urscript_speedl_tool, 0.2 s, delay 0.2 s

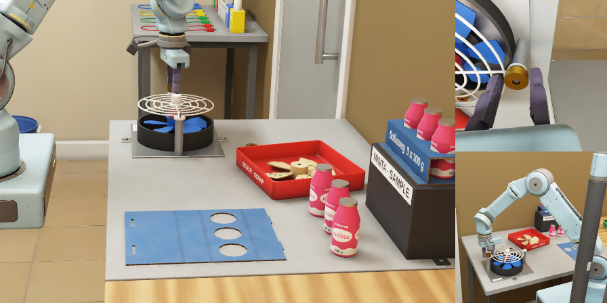R -117 467 1757, 0 100 0, -34 0 94, 36. Base. Camera 572, 1 34 94, 100 -4 0

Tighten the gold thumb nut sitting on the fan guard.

speedl(in_tool([0.035, -0.008, 0.001, 0.00, 0.02, -2.16]), a=5)
rq_move(128)
set_base([0.000, 0.000, 0.00])
